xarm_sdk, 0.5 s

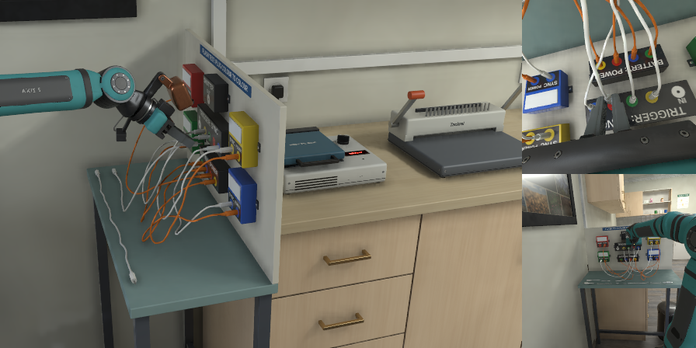R 626 -158 221, 66 -38 -64, 50 87 0, 11. Base. Camera -421 -1255 797, 71 58 -40, 65 -76 3
arm.set_servo_cartesian([626.2, -157.6, 220.8, -179.7, 49.9, 150.3])
arm.set_gripper_position(82)
base.move(0.0, 0.0, 0.0)

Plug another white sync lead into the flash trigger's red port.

arm.set_servo_cartesian([652.1, -171.1, 221.2, -179.7, 49.8, 150.3])
arm.set_gripper_position(3)
base.move(0.1, 0.0, 0.0)
